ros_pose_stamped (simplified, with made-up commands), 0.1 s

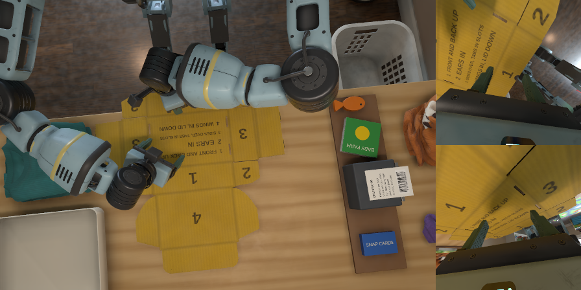R 449 -78 46, -48 29 -83, -52 -85 0, 90. L 311 -42 68, 1 2 -100, -97 -26 -2, 63. Base. Camera 578 54 942, -15 1 -99, 8 100 0
right_pose: {position: {x: 0.4490, y: -0.0782, z: 0.0462}, orientation: {x: -0.920, y: 0.261, z: 0.283, w: 0.079}}
right_gripper: {position: 0.0896}
left_pose: {position: {x: 0.3111, y: -0.0416, z: 0.0683}, orientation: {x: -0.793, y: 0.609, z: 0.001, w: 0.011}}
left_gripper: {position: 0.0626}
base: {forward: 0.0000, left: 0.0000, turn_left: 0.000}

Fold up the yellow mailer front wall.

right_pose: {position: {x: 0.4532, y: -0.0742, z: 0.0421}, orientation: {x: -0.910, y: 0.282, z: 0.294, w: 0.075}}
left_pose: {position: {x: 0.2944, y: -0.0543, z: 0.0566}, orientation: {x: -0.742, y: 0.670, z: -0.003, w: 0.013}}
left_gripper: {position: 0.0596}
base: {forward: 0.0000, left: 0.0001, turn_left: 0.000}
